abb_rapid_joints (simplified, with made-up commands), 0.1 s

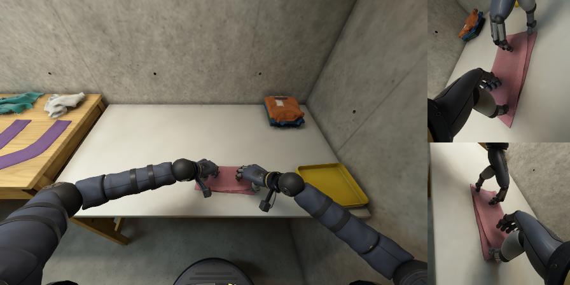R joints 10 42 -38 113 39 -45 -5, 455 -134 33, 16 8 -98, 67 72 17, 53, tips 15 13 124, 21 80 125, 4 81 125, -13 81 121, -28 82 109. L joints 48 31 -82 101 30 -51 29, 483 23 20, 7 5 -100, -67 74 -1, 50, tips 15 -15 125, 21 -79 126, 4 -80 125, -12 -80 121, -28 -82 109. Torso joints 740. Base. Head 0 49. Camera 128 0 669, 66 0 -75, 0 -100 0
T_ROB_R: MoveAbsJ [10.0,42.2,-38.2,112.9,38.5,-45.1,-4.7], v10, fine, tool0;
T_ROB_R: g_MoveTo 52.5;
T_ROB_R: Set_thumb [15.0,12.9,123.9];
T_ROB_R: Set_index [21.2,80.3,125.2];
T_ROB_R: Set_middle [4.1,80.5,125.5];
T_ROB_R: Set_ring [-12.5,81.3,121.4];
T_ROB_R: Set_little [-27.8,82.4,109.3];
T_ROB_L: MoveAbsJ [47.8,31.4,-81.7,101.0,30.4,-50.7,28.9], v10, fine, tool0;
T_ROB_L: g_MoveTo 49.8;
T_ROB_L: Set_thumb [14.9,-14.5,124.9];
T_ROB_L: Set_index [21.2,-79.1,125.7];
T_ROB_L: Set_middle [3.9,-79.6,125.2];
T_ROB_L: Set_ring [-12.3,-79.7,121.4];
T_ROB_L: Set_little [-27.7,-81.5,109.3];
Set_torso [739.6];
Set_base [0.0,0.0,0.0];
Set_head [0.0,48.7];

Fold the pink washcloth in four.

T_ROB_R: MoveAbsJ [7.8,42.7,-38.0,111.6,38.3,-39.8,-6.1], v100, fine, tool0;
T_ROB_R: g_MoveTo 52.6;
T_ROB_R: Set_thumb [15.1,13.0,123.9];
T_ROB_R: Set_index [21.3,80.7,125.1];
T_ROB_R: Set_middle [3.9,80.3,124.7];
T_ROB_R: Set_little [-28.4,81.6,109.8];
T_ROB_L: MoveAbsJ [47.8,31.5,-81.8,100.9,30.5,-50.7,28.8], v20, fine, tool0;
T_ROB_L: g_MoveTo 51.0;
T_ROB_L: Set_thumb [15.8,-13.5,124.9];
T_ROB_L: Set_index [21.3,-79.6,125.8];
T_ROB_L: Set_middle [4.0,-80.0,125.1];
T_ROB_L: Set_ring [-12.3,-79.9,121.4];
T_ROB_L: Set_little [-28.3,-81.7,109.3];
Set_base [-0.1,0.0,0.0];
